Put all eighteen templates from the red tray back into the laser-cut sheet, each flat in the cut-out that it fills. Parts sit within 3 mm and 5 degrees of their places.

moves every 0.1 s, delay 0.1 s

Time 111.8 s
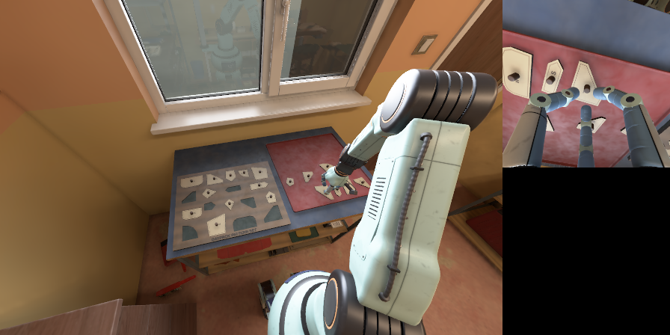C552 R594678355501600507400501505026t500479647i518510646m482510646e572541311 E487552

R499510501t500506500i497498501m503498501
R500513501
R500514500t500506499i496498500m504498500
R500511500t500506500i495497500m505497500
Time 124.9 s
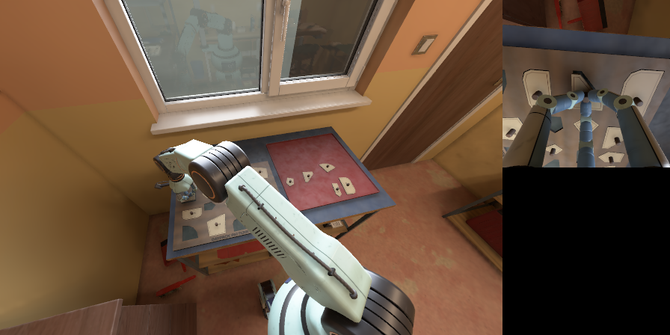C552 R425682348500600499523501597007t500488646i510506646m491505646e484574302 E487552

R500500500
hold
R500500501500501500500
R500502501
R500504501500501500500
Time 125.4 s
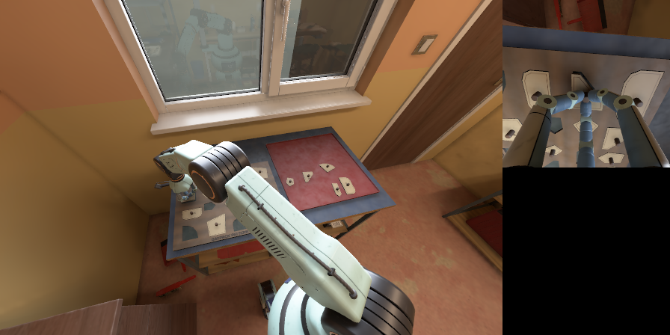C552 R425682348499600499523501597007t500488646i510506646m491505646e484574302 E487552

R500505500500501500500
R500505500
R500506500
R500505500
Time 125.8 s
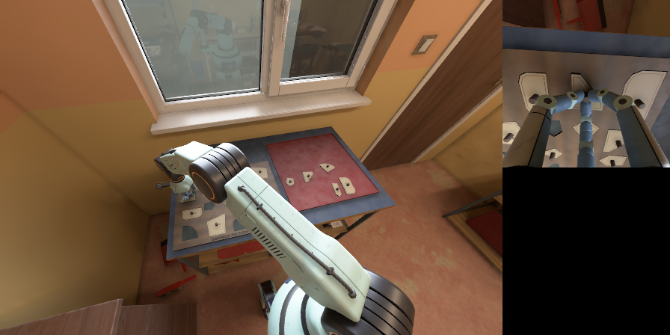C552 R425684348499600499524501597007t500488646i510506646m491505646e484576302 E487552

R500503500
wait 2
R500501500t500505498i495497497m505496497
Rt500499500i499500500m501500500
Rt500498500i502501500m498501500
R500500500t500496500i504502500m496502500
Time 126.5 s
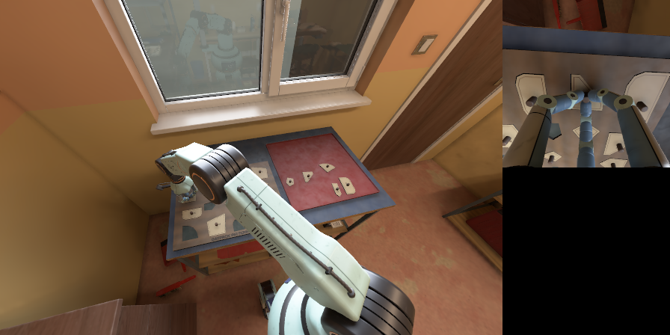C552 R425685349499600499524501597008t500487646i511506646m490505646e483577303 E487552

R500495500t500493500i507504500m492505500
R501489500t500493500m492505500
R506485501t500496500m495503500
R513484502
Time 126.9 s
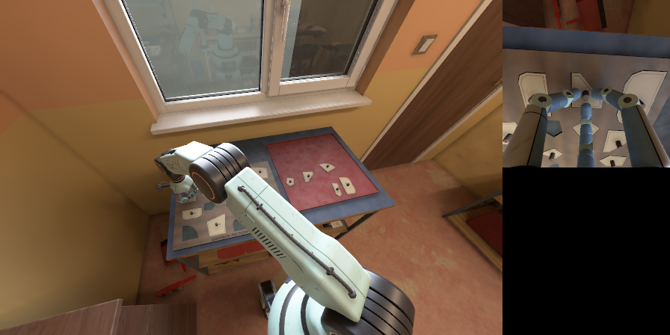C552 R425684348499600499524501597019t500482646i515509646m485508646e484575302 E487552

R525485505
R538489507
R551492510
R559496511
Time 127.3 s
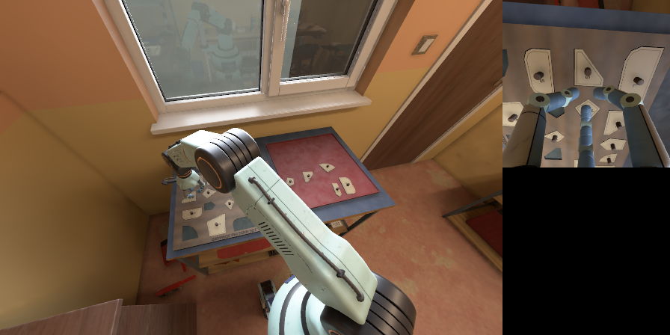C552 R436677350499600499524501597026t500479646i518510646m482510646e490564303 E487552

R563499511500501499500
R564500512
R564500512500500499500
R563500511
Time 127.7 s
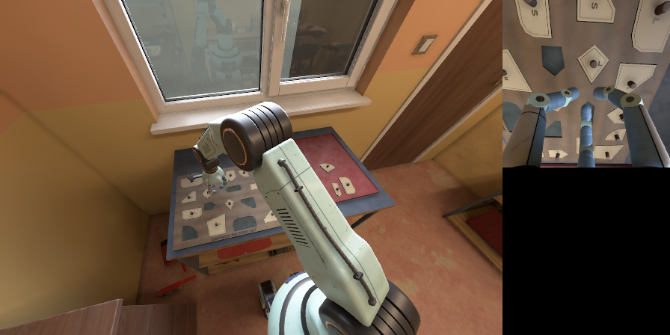C552 R463676355499600499525501597026t500479646i518510646m482510646e504553307 E487552

R564500512
R564500512
R563500511
R563500512
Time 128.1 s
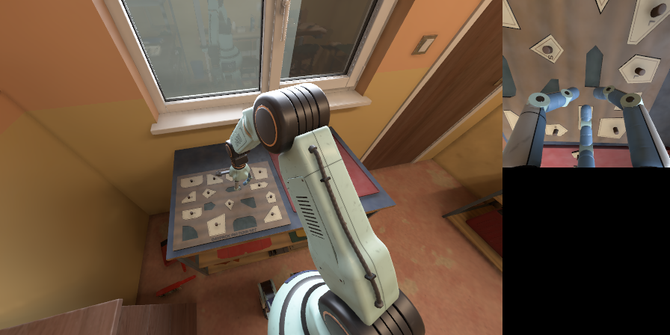C552 R488676360499600499525501597026t500479646i518510646m482510646e518546311 E487552

R564500512
R564500511
R565500512501500499500
R564501512
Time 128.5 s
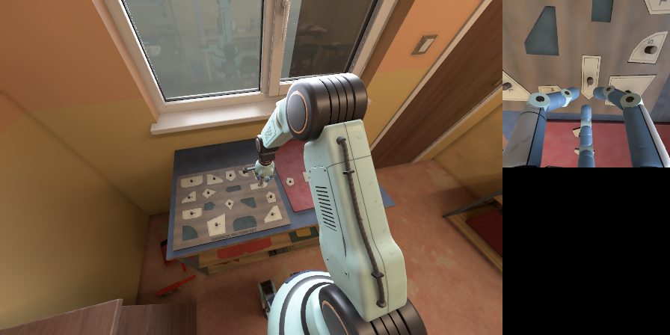C552 R519676365499600499525501597026t500479646i518510646m482510646e533544314 E487552

R558502511
R550503509
R537504506
R526505505
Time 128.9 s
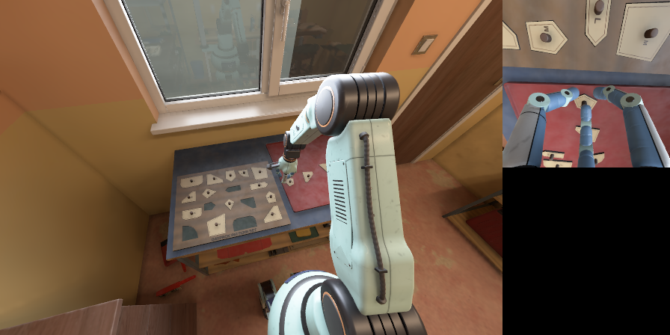C552 R544677370499600500525501597026t500479646i518510646m482510646e546544316 E487552

R515505503
R507504502
hold
R500500500
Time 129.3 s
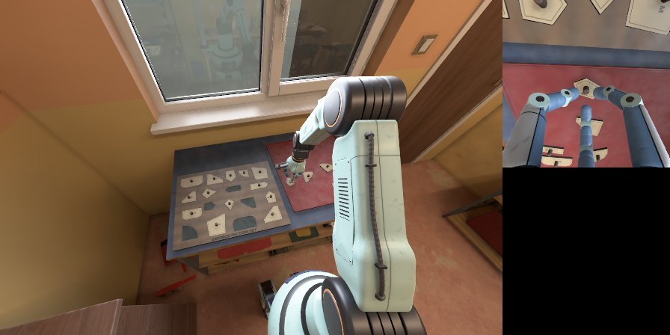C552 R552678371499600500525500597026t500479646i518510646m482510646e550546318 E487552

hold
hold
R500505500
R500509499t500504500i496498500m504498500
R501512499
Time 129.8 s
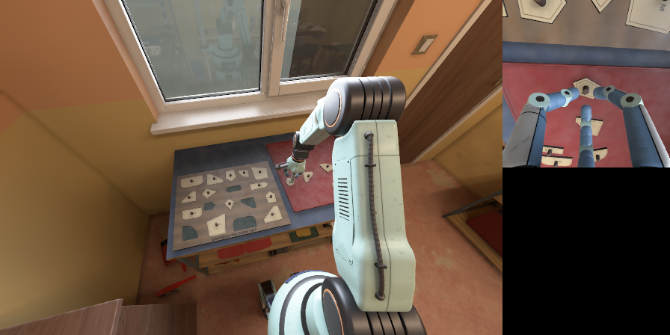C552 R552679371500600500525500597026t500479646i518510646m482510646e550547318 E487552

R501513500t500504500i496498500m504498500
R500511500t500504500i496498500m504498500
R500507500t500504500i496498500m504498500
R500504500t500504500i496498500m504498500
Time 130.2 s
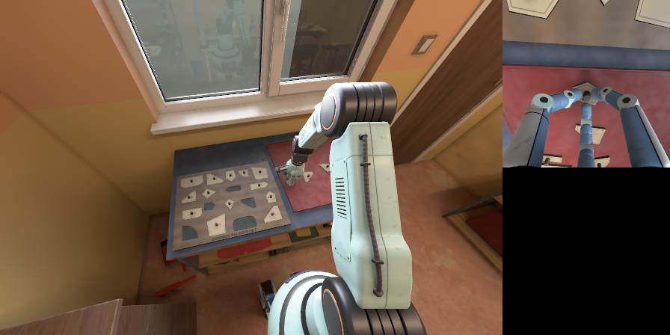C552 R553684371500600500525500597016t500484646i514508646m486508647e550550321 E487552

Rt500504500i496498500m504498500
Rt500504500i496497500m504497500
Rt500502499i496498498m504498498
R500499500t500507496i490494494m510494494
R500496500t500511493i485491489m516491489
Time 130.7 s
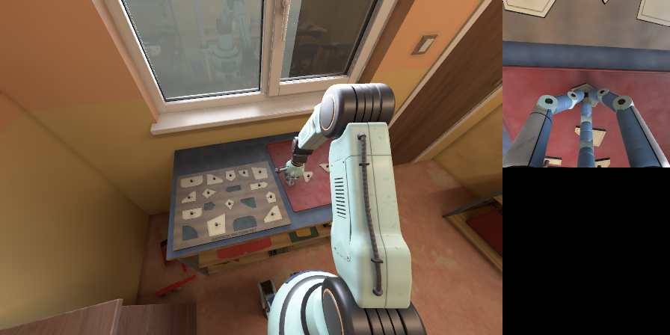C552 R553685371500600500525500597009t500487647i511506647m489506648e550551321 E487552

R499492500t500512493i484491489
R495487498500497499500i485492490
R489483496500493499500
R477483492500487500500
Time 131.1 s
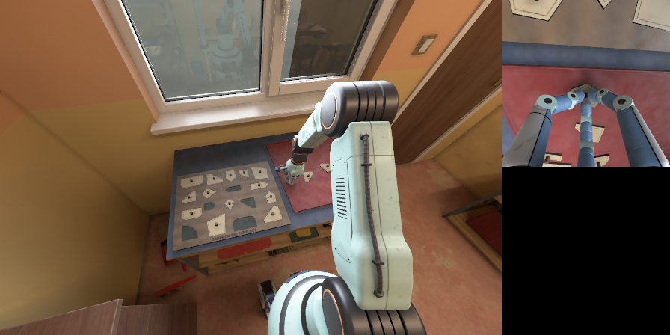C552 R552682370500600500523500597006t500488646i510505646m490505646e549548319 E487552

R466486489500482500500
R454489484500475500500
R447493482499470500500
R444497481499468500500
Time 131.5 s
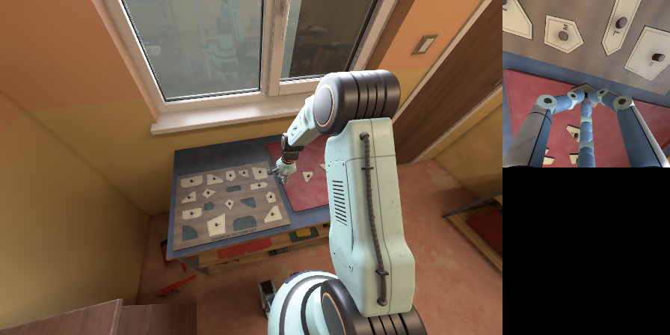C552 R537676366500600500496500600006t500488646i509506646m490506646e542542314 E487552

R443499481499468501500i487491491
R443500481500469501500
R442500480500468501500
R442500480500468500500
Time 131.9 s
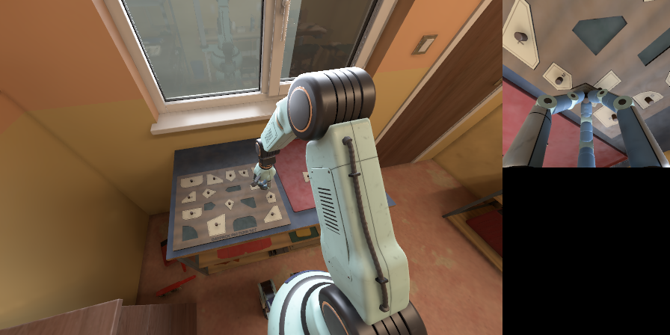C552 R513675357500600500450500586006t500488646i509506646m491506646e529541310 E487552

R444500481500468500500
R443500481499468501500
R443500480499468501500
R443501481500468501500
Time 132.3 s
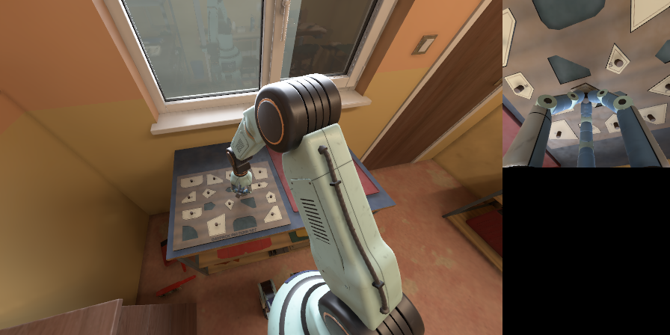C552 R487675349501600499415501552006t500488646i509506645m491506646e516542306 E487552

R443502481500468501500
R450505482500472501500
R457509485500476501500
R467511489500482501500i488490492m514490490
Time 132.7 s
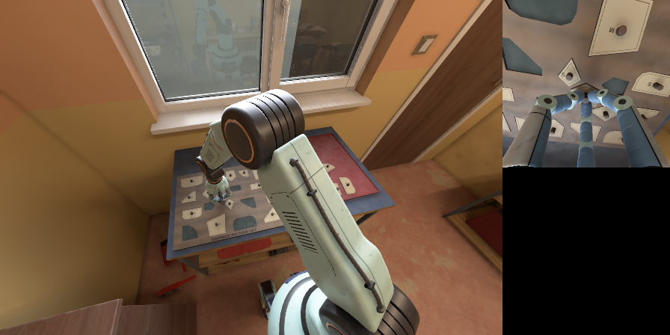C552 R463676341500600499400500507006t500488646i509506645m491506646e503546301 E487552

R476512492500487501500
R486510495500492500500
R493507498500496500500
R498504500
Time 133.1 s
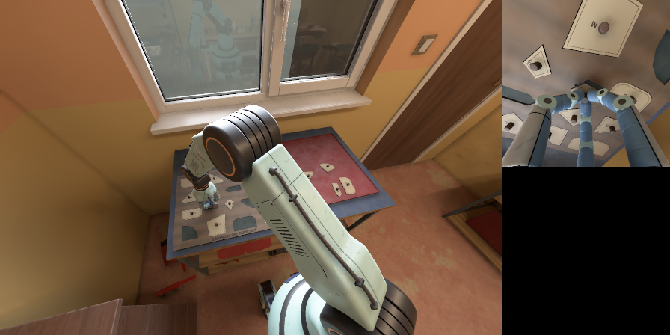C552 R452681337500600499401500486006t500488646i510505646m491505646e496552300 E487552

R500501500500500501500
hold
hold
R500500500500501500500
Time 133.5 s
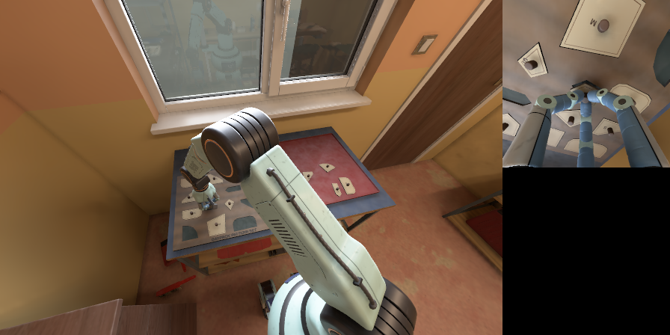C552 R451682337500600499401500485006t500488646i510505646m491505646e496553300 E487552

R499502500500503500500
R499505500500506499500
R499506500
R500506500500502500500
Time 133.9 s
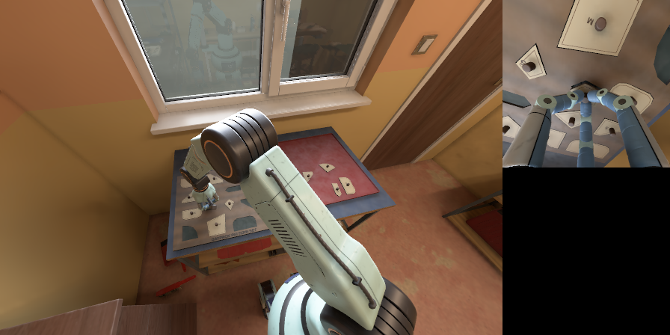C552 R451683337500600499401500490006t500488646i510505646m491505646e495554301 E487552

R500506500
R500505500
R500503500
hold
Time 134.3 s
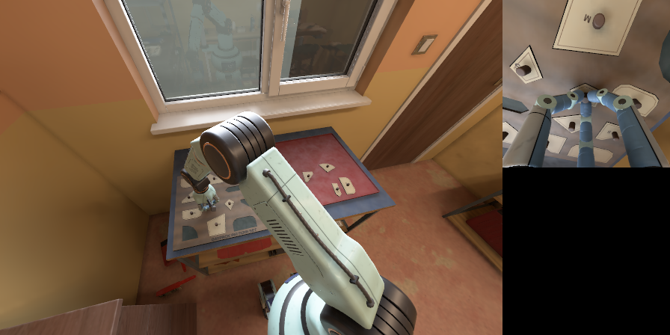C552 R451685337500600499400500491006t500488646i510505646m491505646e494556301 E487552

hold
Rt500506497i494495496m507495496
R500501500t500499500i499500500m501500500
Rt500498500i502501500m498501500
R500500500t500496500i504502500m497502500
R500495500t500493500i507504500m493504500
R501489500t500493500i507504500m492504500
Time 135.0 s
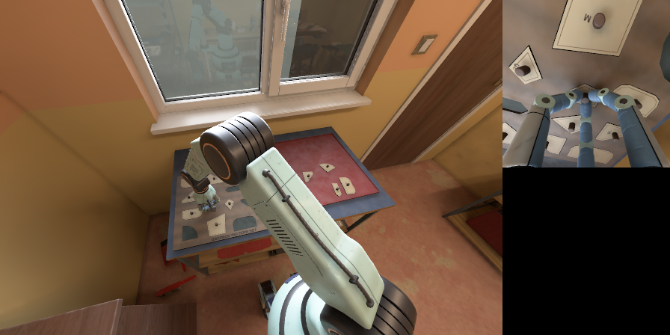C552 R451685337500600499400500491011t500485646i512507646m489506646e494556301 E487552

R506485502500501500500t500496501i505503501m494503501
R513484504500502500500
R525485509500504500500m499501500
R538489513500506500500
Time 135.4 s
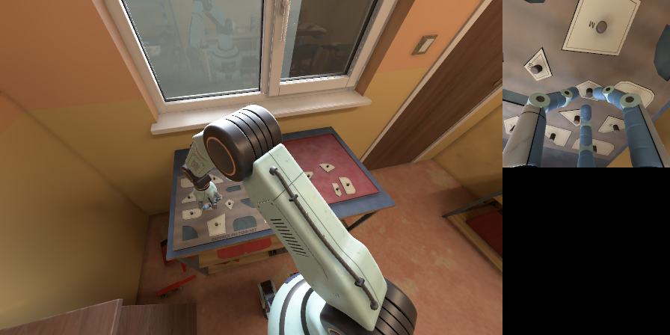C552 R454679338500600499400500493026t500479647i518510646m482510647e497551300 E487552

R550493518500508500500
R559496521500509499500
R565498522500510499500
R565500522500510500500
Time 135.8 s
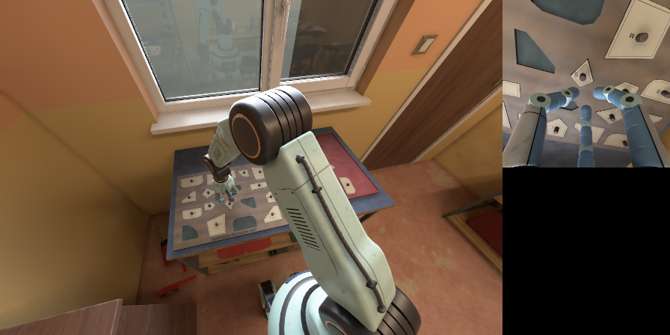C552 R475676345500600500400500504026t500479647i518510647m482511646e509544304 E487552

R565500522500510500500
R564500522500510499500
R564500522500510499500
R564501522500510499500
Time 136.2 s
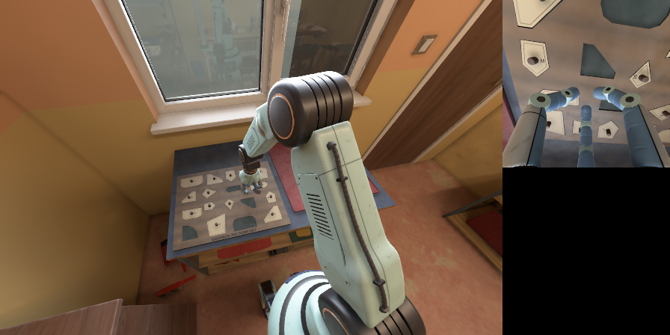C552 R503676354499600499402499519026t500479647i518510647m482511646e524541309 E487552

R564500522501510499500
R564500522501510499500
R563500522500510499500
R563500522500511499500
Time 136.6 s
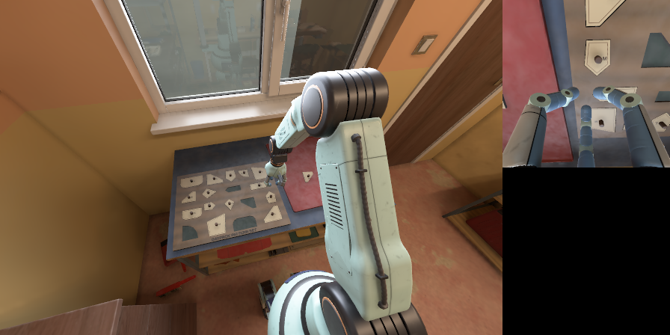C552 R531676364499600500406499534026t500479647i518510647m482511646e539542314 E487552

R564500522500510499500
R563501521500510499500
R558502520501509499500
R549503517501508499500
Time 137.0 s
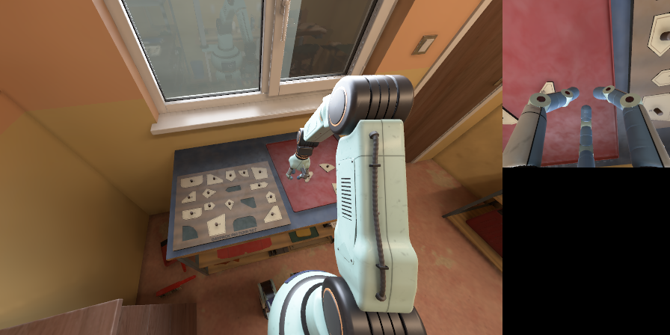C552 R560676373499600499413500548026t500479647i518510647m482511646e554546318 E487552

R537504513500506499500
R525505509500504499500
R515505506
R507504502501501500500
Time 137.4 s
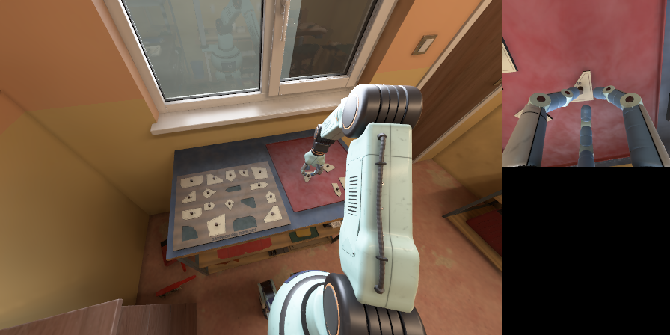C552 R577678379500600499417500556026t500479647i518510647m482511646e562552321 E487552

R503502501
hold
R499500500
hold
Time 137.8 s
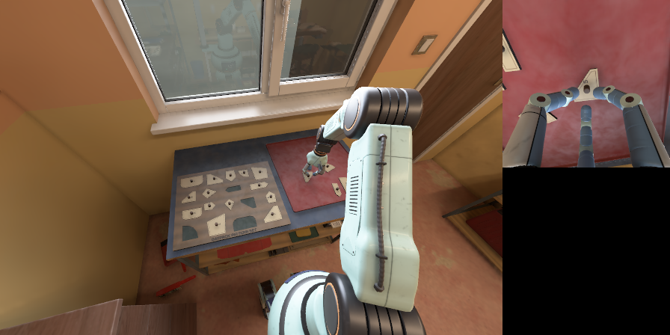C552 R579679380500600500418500557026t500479647i518510647m482511646e564553321 E487552

hold
hold
R500504500
R500509500t500506499i496498500m504498500
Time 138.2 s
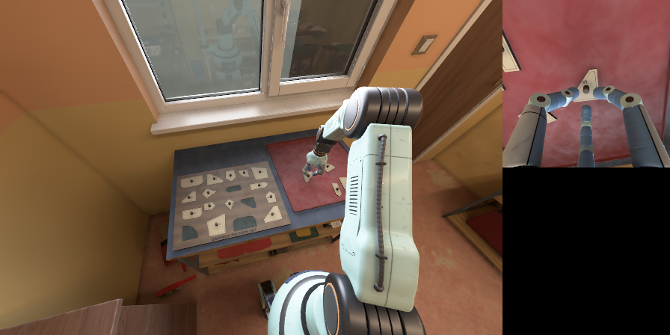C552 R579679380500600500418500557026t500479647i518510647m482511646e564552321 E487552

R501512500
R501513500t500506500i495498500
R500511500t500504500i495497500m504498500
R499507500t500504500i495497500m504498500
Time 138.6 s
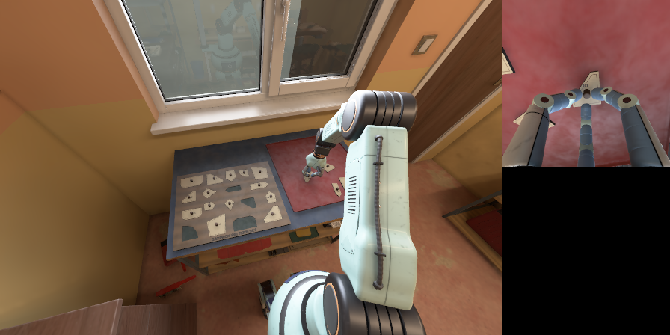C552 R579683380500600500418500557018t500484646i515509647m484509646e564556323 E487552

R500503500t500505500i495497500m504498500
Rt500504500i495497500m504498500
Rt500501500i498499499m501499500
Rt500504497i492495495m507496496
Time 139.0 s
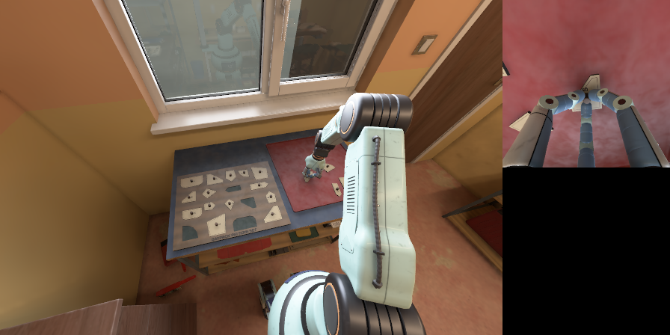C552 R579685380500600500418500557009t500489647i511506648m488507647e564557324 E487552

R500500500t500509495i486492491m513492492
R500496500t500512493i483490489m516491490
R499491500i484491489
R495486498500503500500t500508496i489494493m511494494
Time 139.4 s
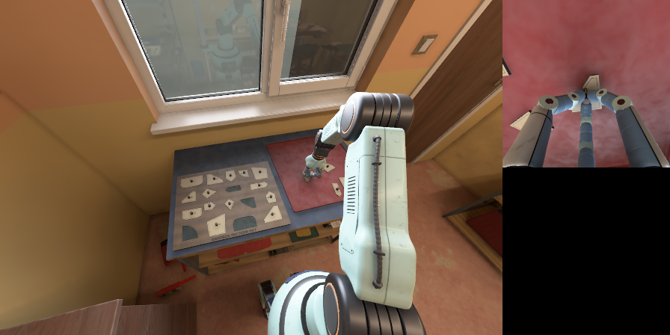C552 R579684380500600500418500557007t500489646i509505646m489506646e564556323 E487552

R488484494499506500500
R476484488499512500500
R464485482500518500500
R451488477500524500500i488494493m511493493
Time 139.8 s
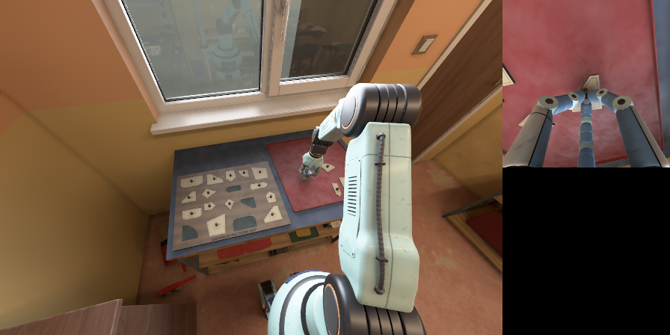C552 R571677376500600500427500568007t500489646i510505646m489506646e560550320 E487552

R443493472500528501500t500509495i486493492m513493492
R439497470500530501500t500511494i485492491m515492491
R439499470499531501500i484492490m515491491
R439500471499531501500
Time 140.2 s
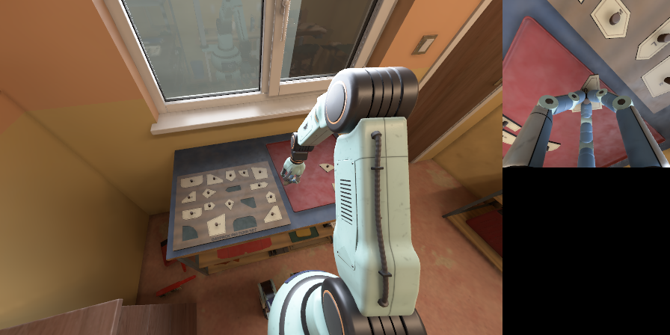C552 R546675364501600501461500592006t500490646i510505646m489506646e548541314 E487552

R440500471500531501500
R440501471500531501500
R439502471500531502500
R444506473499528502500
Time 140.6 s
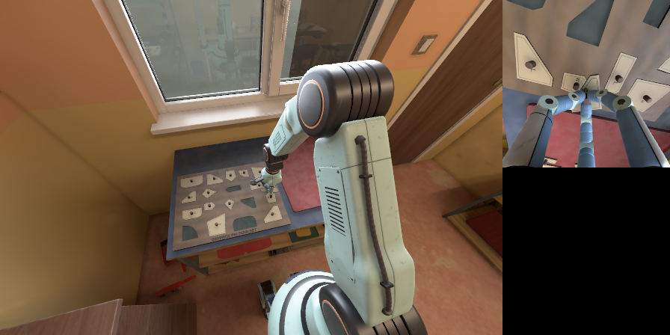C552 R523675353501600501501499600006t500490646i509505646m489506646e534537308 E487552

R452509477499525501500
R465511483499519501500
R475512488500513501500
R485511493500508501500t500509495i487493492m513493492
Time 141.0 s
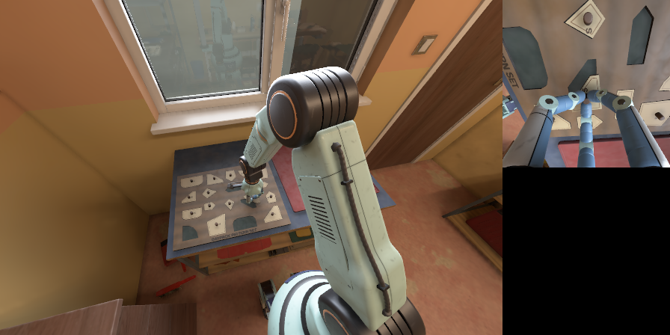C552 R501679342500600500539500592006t500490646i509505646m489506646e522539306 E487552

R493507497500504501500t500507496i489495494m511494494
hold
hold
R500501500
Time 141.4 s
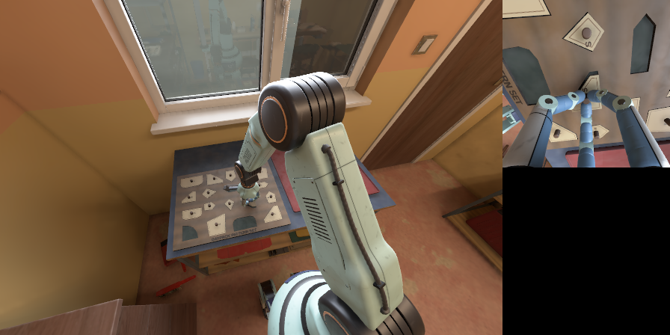C552 R497681341500600500544500590007t500489646i510505646m489506646e519541306 E487552

hold
R500500500
hold
R500501500
R500503500500500499500
R499505500
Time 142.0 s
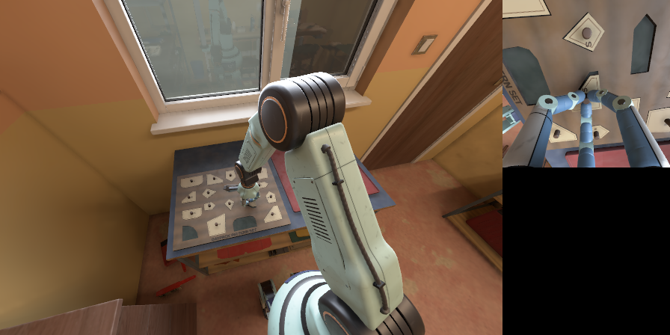C552 R497682341500600500544500590007t500489646i510505646m489506646e519541306 E487552

R499506500
R500506501
R500505500
R500504500
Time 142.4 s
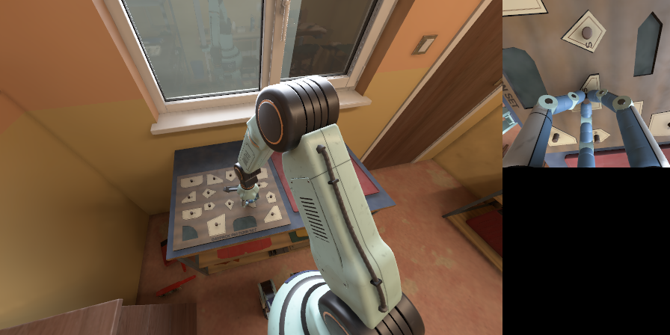C552 R497684341500600500544499590007t500489646i510505646m489506646e518543308 E487552

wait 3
R500501500t500506498i492496496m508495496
Rt500502499i497499499m503498499
Rt500499500i501501500m499501500
R500500500t500497500i503502500m497502500
R500495500t500495500i504503500m496503500
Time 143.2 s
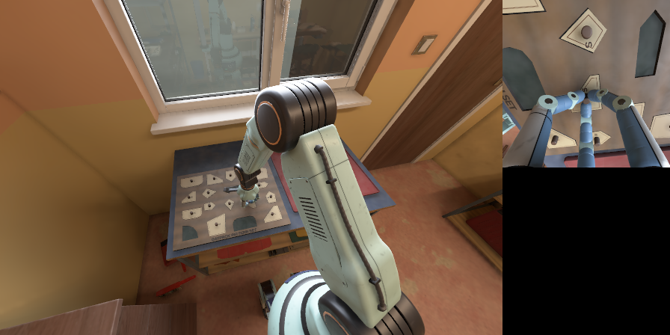C552 R497685341500600500544499590009t500488646i510506647m488507646e517544308 E487552

R501489500t500491500i508505500m493504500
R506485501t500493500i506504500m496503500
R513484502i504502500
R526486505
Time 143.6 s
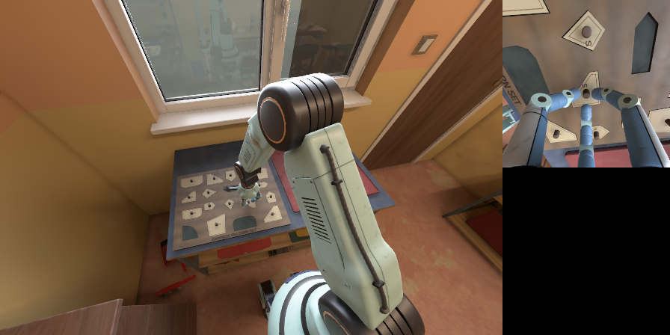C552 R498681341500600501544499590024t500480646i517510647m482510646e519541306 E487552

R539489508
R552493510
R560496512
R564498513500500499500
